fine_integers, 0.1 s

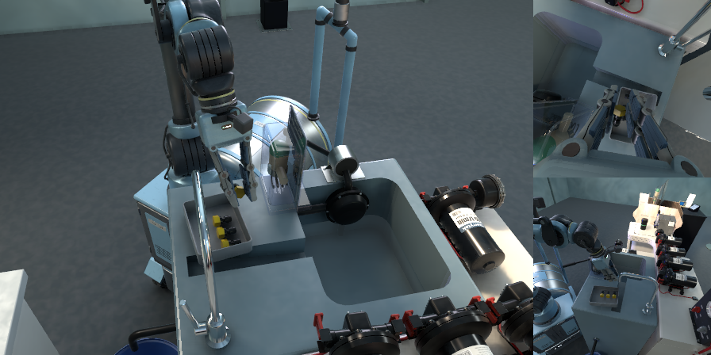R 550 403 1106, 18 36 -91, 80 -59 -8, 22. Camera 1034 777 1699, -62 -40 -68, -55 84 0
54966,40289,110604,-25548,-12653,-4779,2205

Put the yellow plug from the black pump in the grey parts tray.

54182,36395,109124,-23950,-15891,-4957,0
